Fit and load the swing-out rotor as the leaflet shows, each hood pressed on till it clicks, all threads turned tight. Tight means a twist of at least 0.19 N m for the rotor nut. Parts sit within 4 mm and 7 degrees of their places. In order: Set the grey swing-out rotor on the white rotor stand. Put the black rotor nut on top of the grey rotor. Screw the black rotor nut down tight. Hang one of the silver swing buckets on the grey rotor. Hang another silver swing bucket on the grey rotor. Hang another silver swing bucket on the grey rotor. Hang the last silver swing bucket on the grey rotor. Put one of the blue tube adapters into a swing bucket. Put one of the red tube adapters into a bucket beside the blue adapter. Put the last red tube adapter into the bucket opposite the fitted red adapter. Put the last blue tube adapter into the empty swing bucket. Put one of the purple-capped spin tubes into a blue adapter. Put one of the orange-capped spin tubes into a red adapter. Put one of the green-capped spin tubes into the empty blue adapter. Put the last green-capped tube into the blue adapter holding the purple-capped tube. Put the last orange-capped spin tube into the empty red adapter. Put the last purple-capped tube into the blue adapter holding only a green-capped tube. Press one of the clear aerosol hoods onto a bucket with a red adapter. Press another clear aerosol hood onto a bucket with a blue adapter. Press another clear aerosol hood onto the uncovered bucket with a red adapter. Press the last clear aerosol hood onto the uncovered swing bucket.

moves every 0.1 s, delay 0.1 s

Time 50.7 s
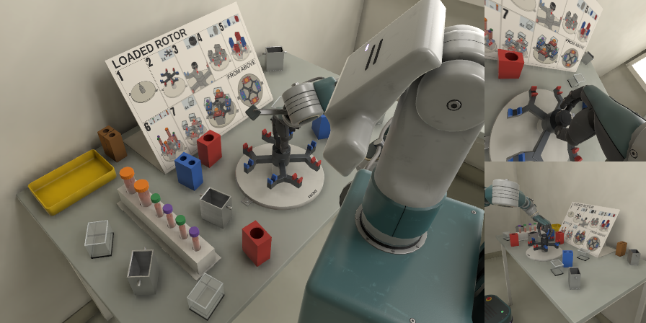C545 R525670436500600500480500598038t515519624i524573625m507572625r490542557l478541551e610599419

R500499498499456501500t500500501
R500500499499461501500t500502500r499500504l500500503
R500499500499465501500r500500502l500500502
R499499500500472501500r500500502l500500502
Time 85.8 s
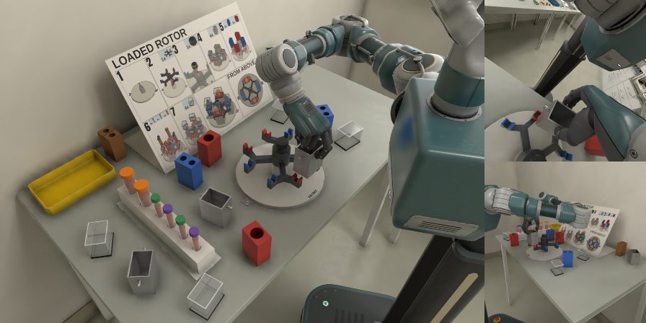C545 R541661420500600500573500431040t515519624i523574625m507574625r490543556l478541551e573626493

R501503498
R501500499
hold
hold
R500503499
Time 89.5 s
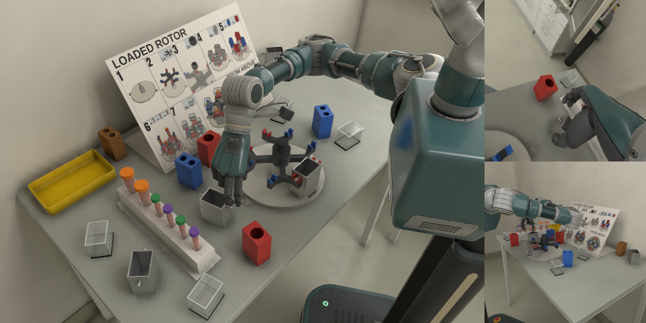C545 R494669396501600500468500405064t515507624i524587626m507587626r490540566l478540559e550634482

R475509507501511501500
R487510505501506501500
R495506502
R499502500
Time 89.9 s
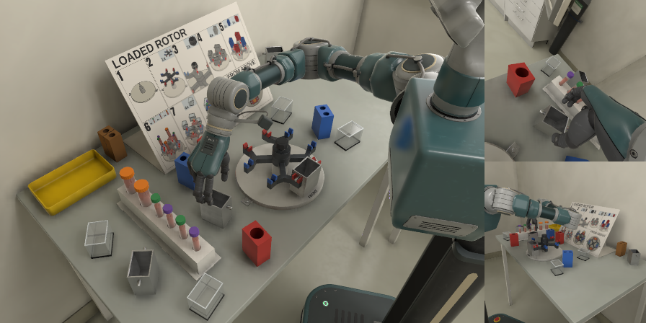C545 R483673399501600500450500413064t515507624i524587626m507587626r490540566l479540559e548636480

hold
hold
hold
hold
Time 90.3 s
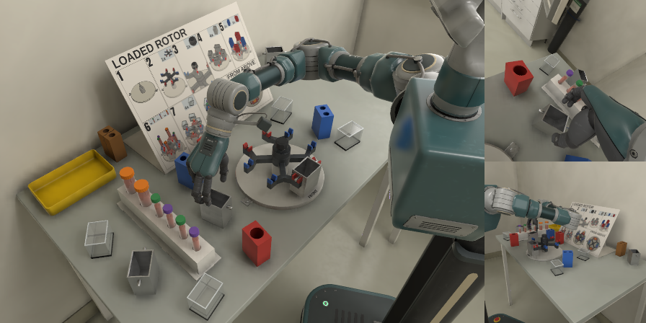C545 R482674399500600500450500414064t515507624i524587626m507587626r490540566l479540559e548636480

R501504498t500504500i500496500m500495500
R501510496500499500500t500505500
R501517496i500496500m500495500
R501520497t500504500i500495500m500495500
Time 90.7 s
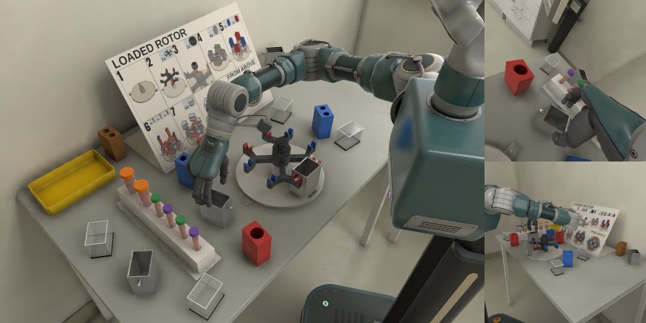C545 R482676399500600500450500413059t515510624i524584626m507583626r490540566l479540559e548637480

R501517498t500504500i500495500m500494500
R501512499t500504500i500495500m500494500
R500506499t500504500i500495500m500494500
Rt500504500i500494500m500494500
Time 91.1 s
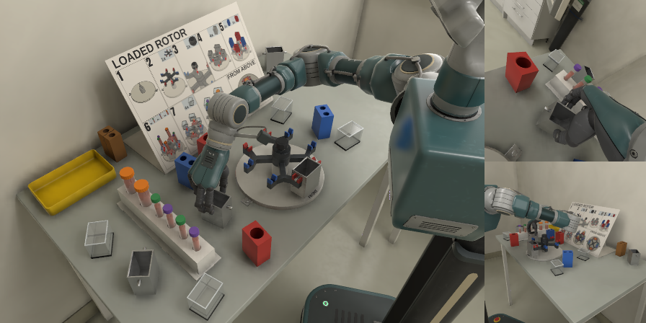C545 R482683398500600500451500413048t515515624i524578626m507577626r490540566l479540559e549640479

R501500499t500504500i500494500m500499500
Rt500499500i500497500
Rt501511499i499494499m499493498r500500499l500500499
Rt502523495i498489497m499487496r500500497l500500497
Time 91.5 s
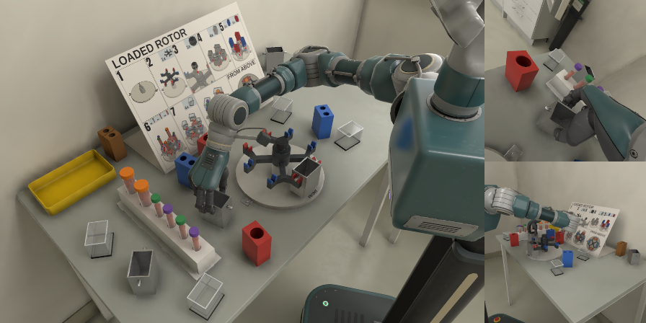C545 R482683398500600500451500413044t515516625i524574626m507575626r490540566l479540559e549641479

Rt503532491i498484496m499483494
Rr500500497
R500498499t502532491i499483496m500482494r500500497l501501498
R500492499l501501498
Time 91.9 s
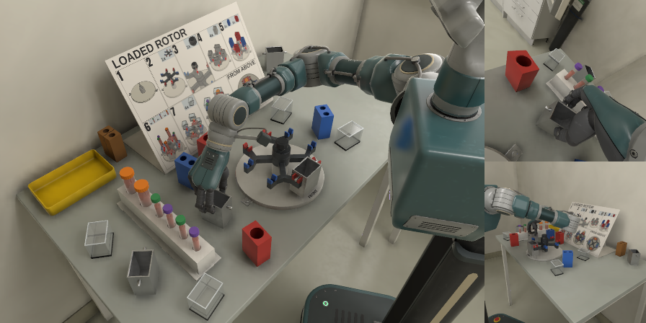C545 R482683398500600500450500413040t516518624i524573625m506573625r490540562l479540556e549641479

R501482499r500500497l500501498
R503466500500502501500e498483505
R505452502500504501500m499483494r500501497l500500498e499477508
R512445507500506500500e505476511
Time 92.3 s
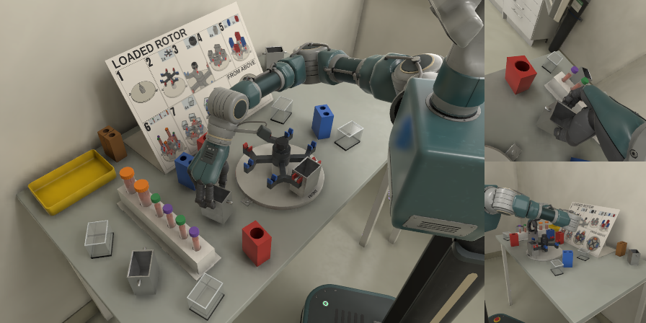C545 R483674399500600500449500414040t515518625i524573625m507573625r491540559l479541554e548635481

R520446513500508500500l500501498e513476514
R530455520500509500500r499501498l500501498e527477520
R538467526501509500500e539479523
R543481530501508499500e551483524
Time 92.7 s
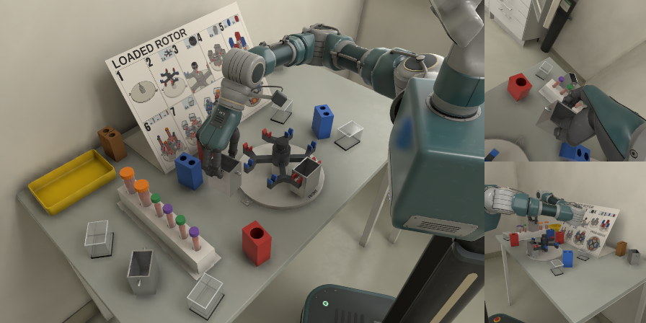C545 R490655404499600499440499420040t515518625i524573625m507573625r490541557l478541552e554627486

R542492530500507499500r500502499
R535503524500506500500
R525511516500504500500
R513515507
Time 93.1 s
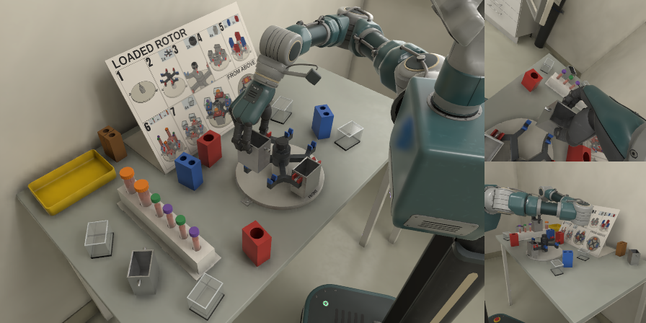C545 R509652418499600500431499427040t515518625i524573625m507573625r490543556l478542551e581621495

R504514502
R500508499
hold
R501498499
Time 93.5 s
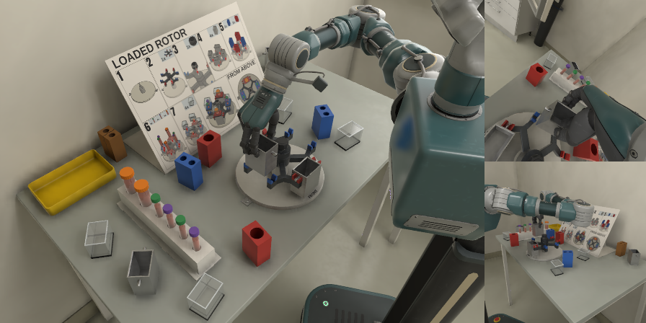C545 R510658419500600499431499428040t515518625i524573625m507573625r490543556l478542551e583621495

hold
hold
hold
hold
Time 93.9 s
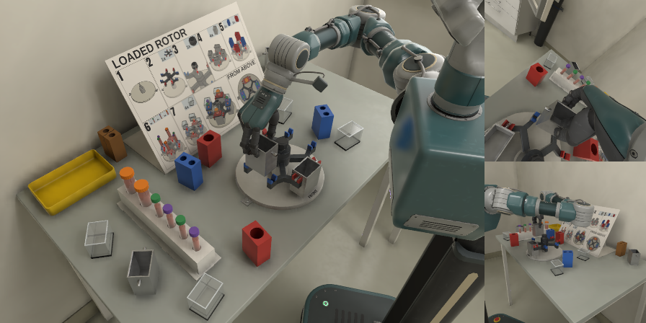C545 R510657419500600500431500428040t515518625i524573625m507573625r490543556l478542551e583621495

hold
hold
hold
R500502499501501500500t504532490
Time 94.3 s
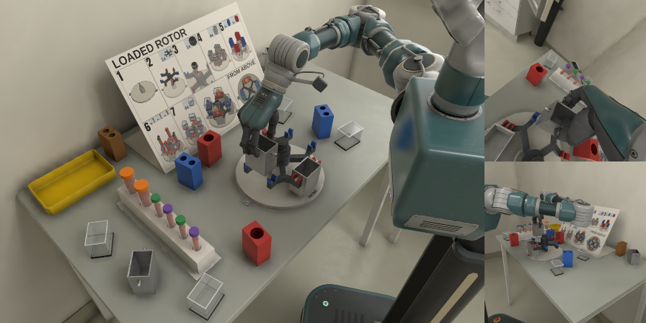C545 R510657419500600500431500428040t515518625i524573625m507573625r490543556l478542551e583621495

R500505499
R500507499500501500500
R501508499
R501507499
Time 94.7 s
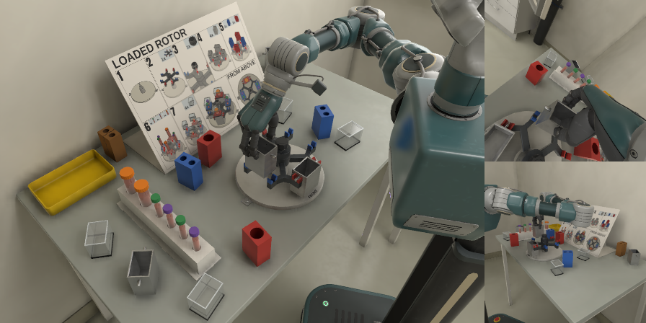C545 R510660419500600500430500429040t516518624i524573625m507573625r490543556l478542551e584622495

R501505499
R500502498
R500500499
hold
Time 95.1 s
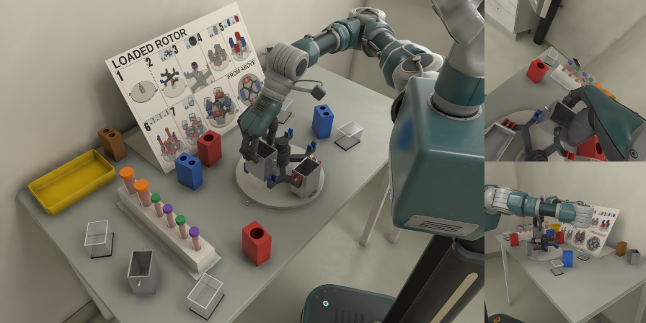C545 R510663419500600500430500429040t516518624i524573625m507573625r490543556l478542551e584623495

R501498499
hold
R501501498
R501506498
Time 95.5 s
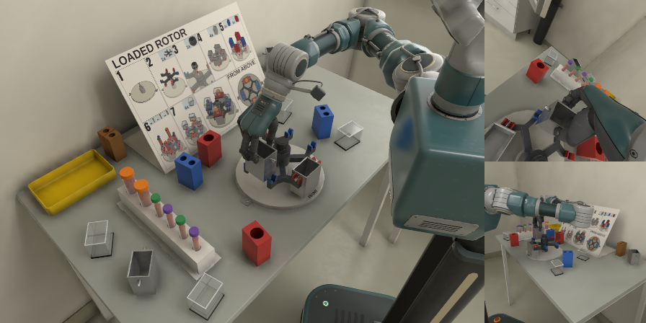C545 R510663419500600500430500429040t516518624i524573625m507573625r490543556l478542551e584623495

R500513499
R500521499
R500525499
R500524499
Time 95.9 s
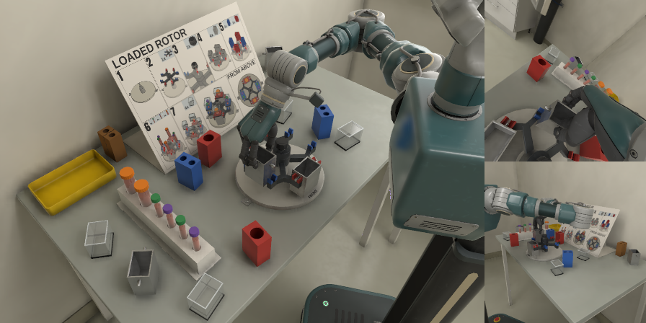C545 R510669419500600500430500429040t516518624i524573625m507573625r490543556l478542551e584624495

R500520499
R501514499t502532491m499484495
R501508499
hold
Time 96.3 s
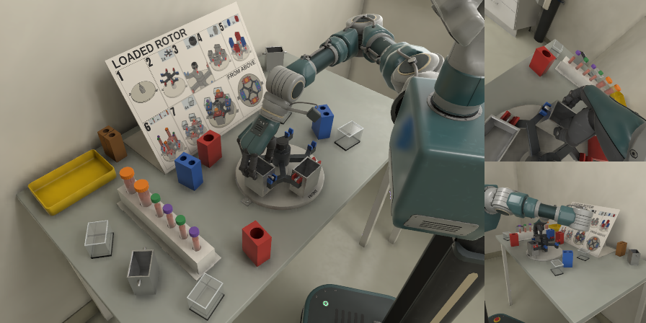C545 R510678420500600500430500429040t516518624i524573625m507573625r490543556l478542551e585627495

hold
hold
R501498498t501517497i499492499m499491498
Rt501500500i500499500m500499500
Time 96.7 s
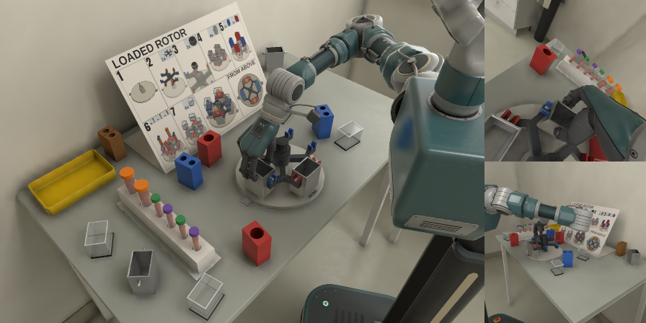C545 R510679420500600500430500429040t516518624i524573625m507573626r490543556l478542551e585627495

R500497498t500499500i500501500m500501500
R500495499t500499500i500502500m500502500
R501489499t500499500i500502500m500502500
R500482498
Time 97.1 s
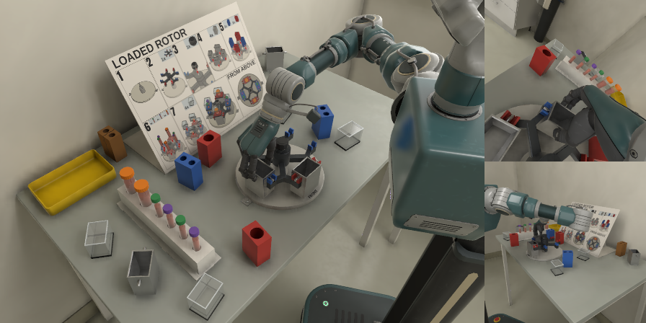C545 R509678420500600500430500429045t516515625i525575626m507575626r490543556l478542551e585627495

R495473493500502500500t500494499i500506499m500506499r500499502l500499501
R487467485500505500500t499491499i500511499m500511499r500498506l501497503e477498498
R474470473500508500500t499493500i499510500r500499504l500498505e453504490
R463477462501511500500r500497504l500499503
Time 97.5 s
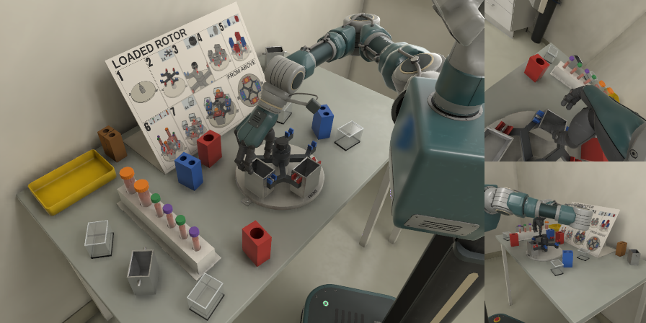C545 R507668417500600500428499431056t516510624i525581625m507581626r490542558l478540552e580626494

R457485456501513500500r500499505l500500502
R456490455500515500500m499500500l501500502
R457494455500516500500t500501500
R457497455500517501500r500500502l500500502
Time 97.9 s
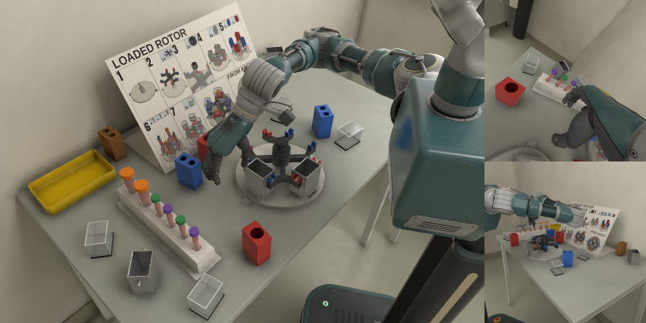C545 R489661400500600500416500445065t515507624i524587625m507586625r490540564l478539556e550631483

R457499455500518501500l500500502e448502453
R457501455500518501500r500500501e454499452
R456503455500517501500l500500502
R456506456500516501500
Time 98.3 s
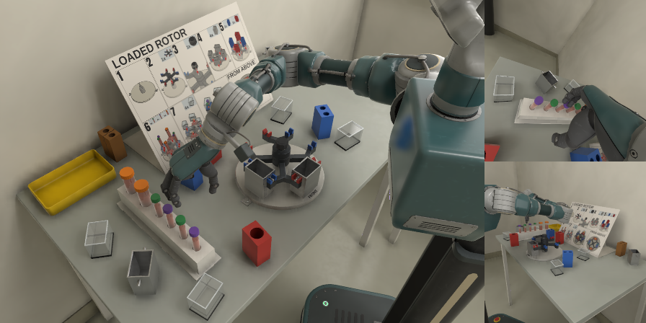C545 R471660381501600500405500468064t515507624i524587625m506586625r490540566l479539558e527632463

R456510456500515501500
R458514458500513501500
R466519465500510501500
R475524475500508501500
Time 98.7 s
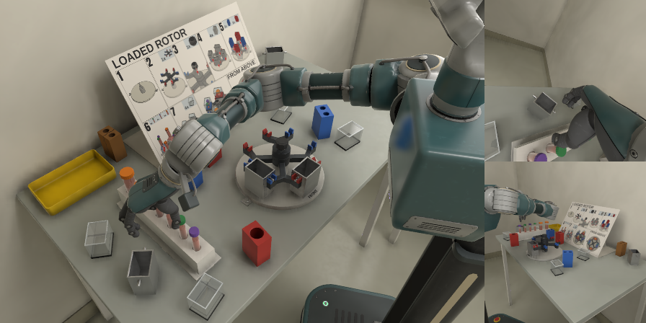C545 R452663362500600500401500490064t515507624i524587625m506586625r490540566l478539560e514632439

R486523487e496506479
R494519495500502500500
R499511500
hold
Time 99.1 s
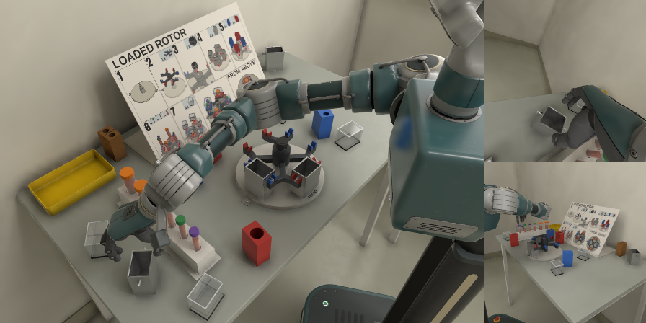C545 R445672355500600500400500497064t515507624i524587625m506586625r490540566l478539560e511634429

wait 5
R501500500
hold
hold
hold
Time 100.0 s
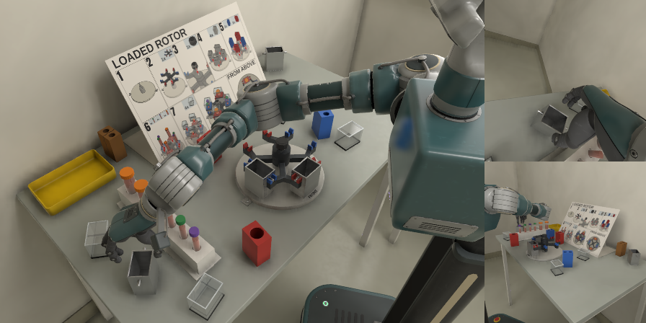C545 R445673355500600500400500497064t515507624i524587625m506586625r490540566l478539560e512635429

R501505498t500505500i500495500m500495500
R501510497500501501500
R501516497t500505500m500495500
R502519498500501500500t500504500i500495500m500495500
R501517499t500504500i500495500m500495500
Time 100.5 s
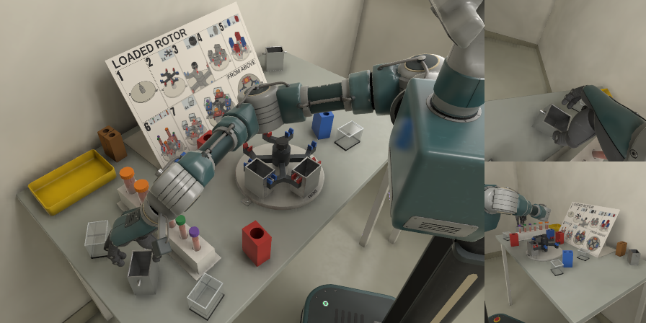C545 R445677355500600500400500498055t515512624i524582625m506582625r490540566l478539560e512637428

R501512499t500504500i500495500m500495500
R501506499t500504500i500495500m500495500
Rt500504500i500495500m500495500
Rt500504500i500495500m501500500
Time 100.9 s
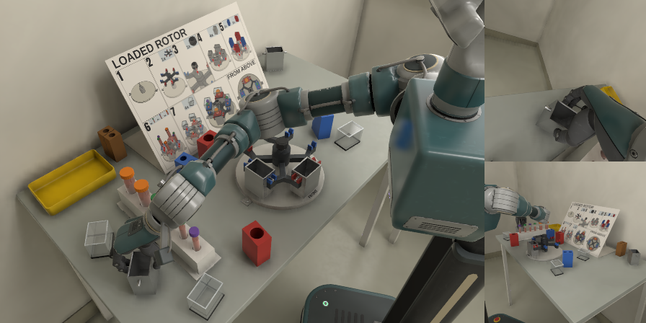C545 R445683355500600500400500499045t515516624i524576626m506576625r490540566l478539560e513640428

Rt500505499i500497499m500497499
R502498500t501517496i499492498m500492497r500500498l501500498
R501491500t502528493i499486497m499486496r500500497
R501480500500499500500t503530492i498484497m499484495l501500497
R502462501500498500500t503531491i498483496m500483495r500500497l501500497e494480504
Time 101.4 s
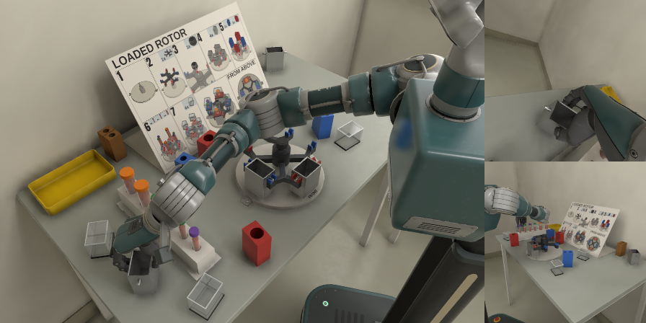C545 R445681355500600500400500499041t515519624i524574625m506575625r490540564l479539558e513640428

R505448503500496500500r500500497e493473507
R510439509500494501500r500500497l500500498e496472515
R517439516500493500500m499484495r500500497l500500498e500473523
R526445526500492500500
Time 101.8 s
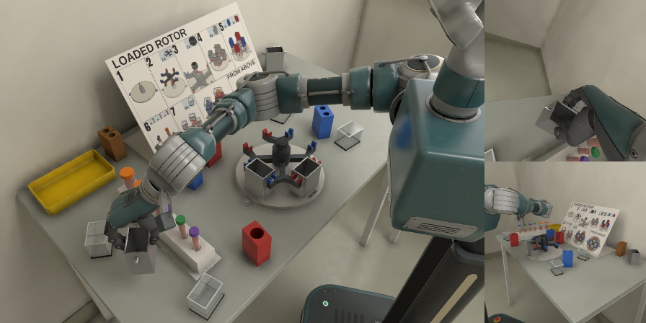C545 R448660357500600500400499492040t515519624i523574625m507574625r490540561l479539555e511631432

R534454533500491500500r500501497l500501498
R540468540500490500500
R544481543500490499500
R546491546501490499500r499501499l500501498e532503553
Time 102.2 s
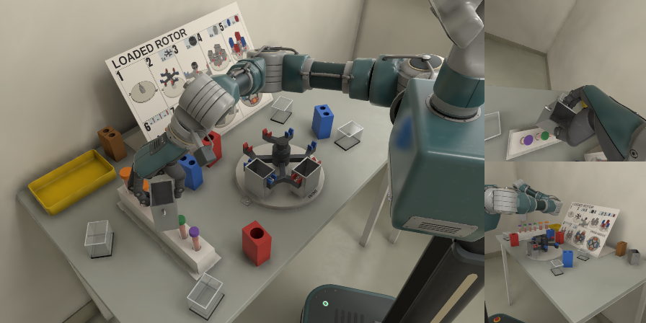C545 R462643372499600500402499479040t515519624i523574625m506574625r491541558l479540553e516624448

R547497546501489499500e539505554
R547499546500488499500e546505553
R547499545500488499500t502532491r500501499l500501499
R547499545500489499500
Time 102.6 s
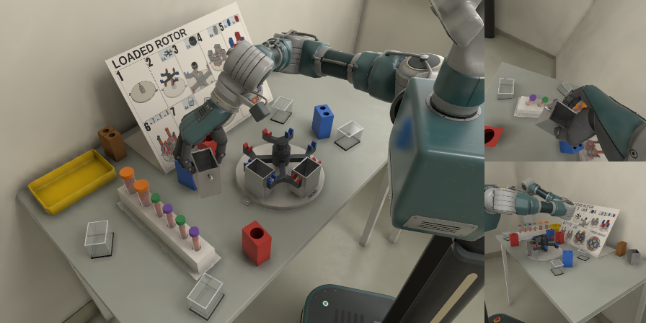C545 R482642392499600500407499463040t515519624i523574625m506574625r490541557l478541551e532626470

R547500545500489499500
R547500545500488499500
R547500545501488499500
R547499546501489499500
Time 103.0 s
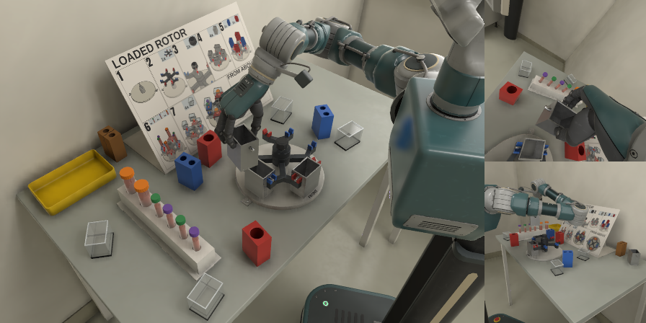C545 R502642412499600500415499448040t515519624i523574625m506574625r490542556l478542551e559626488

R547499546500490499500
R547501546499490499500
R547504545500491499500
R546508544500492500500e596447476
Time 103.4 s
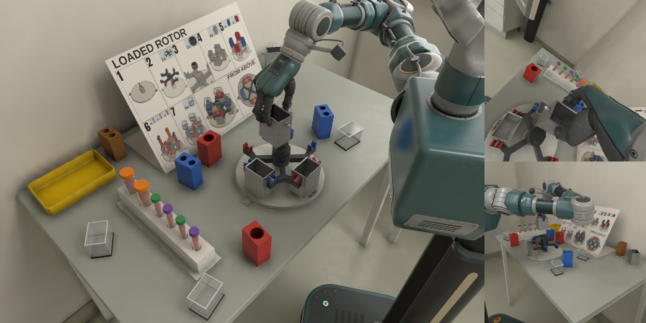C545 R522643432500600500424500436040t515519624i523574625m506574625r490542556l478542551e598614496

R542513541500493500500e578457469
R532521533499495500500
R523527523500496499500
R512525512
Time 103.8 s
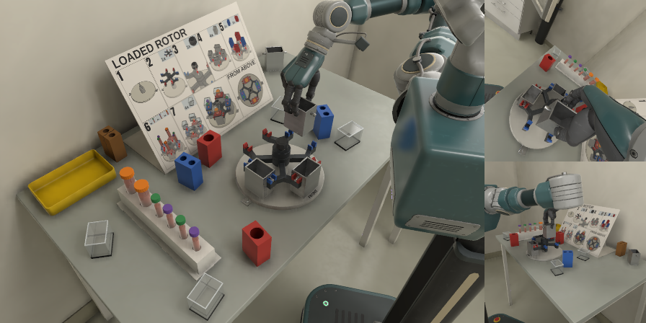C545 R539652449499600499430499429040t515519624i523574625m506574625r490542556l478542551e633595484

R504518504
R500509499
hold
hold
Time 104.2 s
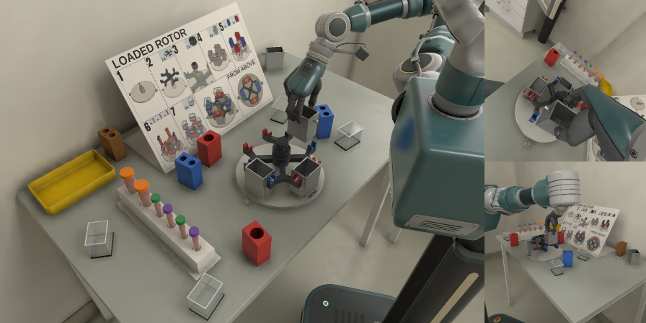C545 R540658450500600500430500428040t515519624i523574625m506574625r490542556l478542551e633594483

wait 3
R500498498
hold
hold
Rt501532491r500501499
hold
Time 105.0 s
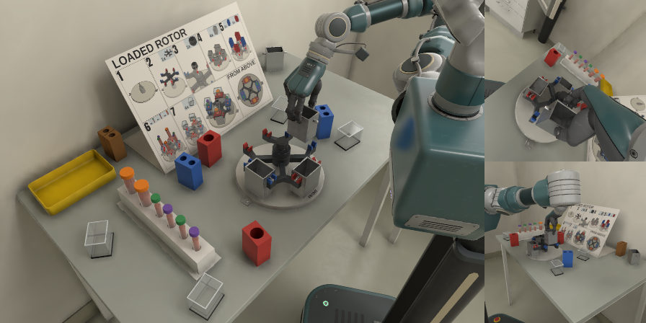C545 R540658450500600500430500428040t515519624i523574625m506574625r490542556l478542551e633594483

hold
hold
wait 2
R500502499
R500505499500501500500
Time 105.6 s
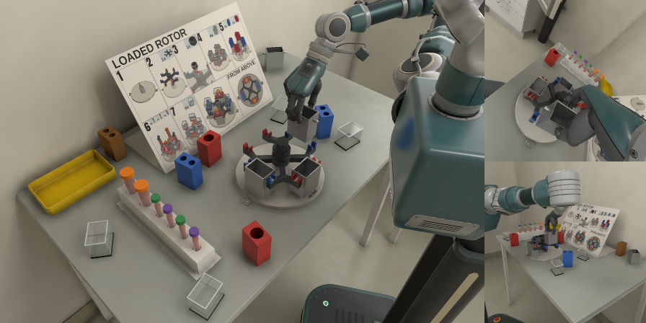C545 R540658450500600500430500428040t514519624i523573625m506574625r490543555l478542550e633594483

R500507499
R500507499
R500507499
R500505499
